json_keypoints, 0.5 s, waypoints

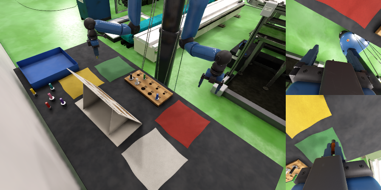R 342 -393 116, -1 -1 -100, -53 -85 1, 13. L 250 440 122, 0 0 -100, 0 -100 0, 94. Base. Camera 1034 413 786, -58 -32 -75, -51 86 3
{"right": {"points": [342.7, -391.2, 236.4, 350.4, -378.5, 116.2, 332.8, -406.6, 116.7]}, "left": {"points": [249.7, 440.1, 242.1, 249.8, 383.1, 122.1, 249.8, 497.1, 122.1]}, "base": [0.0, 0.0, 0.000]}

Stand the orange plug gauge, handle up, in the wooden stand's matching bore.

{"right": {"points": [401.9, -229.5, 251.1, 405.4, -220.5, 131.1, 398.2, -239.5, 131.1]}, "base": [0.0, 0.1, 0.000]}
